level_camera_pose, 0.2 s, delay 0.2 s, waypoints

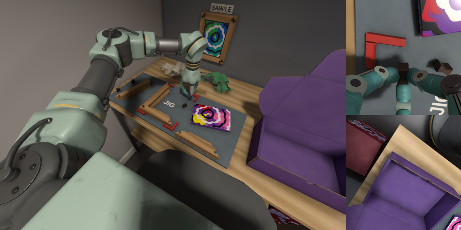R 493 198 -11, 0 100 0, -88 0 48, 142, tips 0 -82 147, 71 41 147, -71 41 147. L 83 431 502, 0 100 1, 10 0 -100, 7, tips 0 12 146, 10 -6 146, -9 -5 146. Base. Head 29 50. Camera 491, 0 77 64, 100 0 0
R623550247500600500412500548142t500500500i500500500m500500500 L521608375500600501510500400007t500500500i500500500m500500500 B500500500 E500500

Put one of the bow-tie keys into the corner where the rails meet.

R623549247500600500412500548142 L506603370500600500564500423000t500497499i497502498m503502498 B501500500
